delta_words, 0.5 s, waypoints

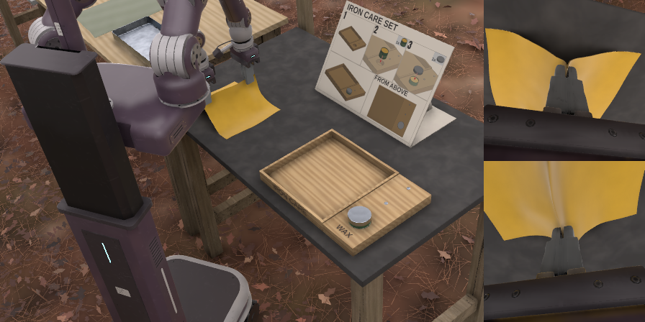R -129 1096 1699, 1 100 2, -59 -1 81, 2. L -266 1096 1607, 1 100 0, -59 0 81, 2. Base. Camera 1993, -9 64 76, 99 14 0

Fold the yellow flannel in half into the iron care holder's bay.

R left 15 up 86 near 18 tipnear 1 cw 7 close 2 L left 24 up 86 cw 7 close 2 B500500500
